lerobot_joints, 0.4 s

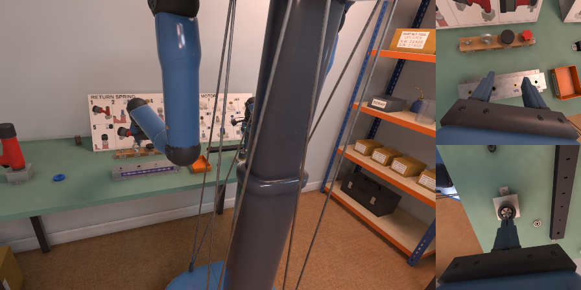R joints 0 -4 104 0 -99 87, 410 -215 90, 0 0 -100, 100 5 0, 1. L joints 21 -14 116 17 -78 144, 440 280 141, 48 -13 -87, -26 -96 0, 58. Torso joints 779. Base. Camera -538 319 603, 84 -33 -43, -33 -94 8
{"right_j1.pos": 0.0, "right_j2.pos": -4.2, "right_j3.pos": 103.5, "right_j4.pos": 0.2, "right_j5.pos": -99.2, "right_j6.pos": 87.1, "right_grip.pos": 1, "left_j1.pos": 20.5, "left_j2.pos": -13.6, "left_j3.pos": 116.1, "left_j4.pos": 17.5, "left_j5.pos": -78.0, "left_j6.pos": 144.2, "left_grip.pos": 62, "t1.pos": 778.8, "forward.pos": 0.0, "left.pos": 0.0, "turn_left.pos": 0.0}

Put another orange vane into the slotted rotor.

{"right_j1.pos": 0.0, "right_j2.pos": -4.2, "right_j3.pos": 102.7, "right_j4.pos": 0.2, "right_j5.pos": -98.4, "right_j6.pos": 87.2, "right_grip.pos": 0, "left_j1.pos": 20.5, "left_j2.pos": -13.6, "left_j3.pos": 116.1, "left_j4.pos": 17.5, "left_j5.pos": -78.0, "left_j6.pos": 144.3, "left_grip.pos": 62, "t1.pos": 778.8, "forward.pos": 0.1, "left.pos": 0.0, "turn_left.pos": 0.0}
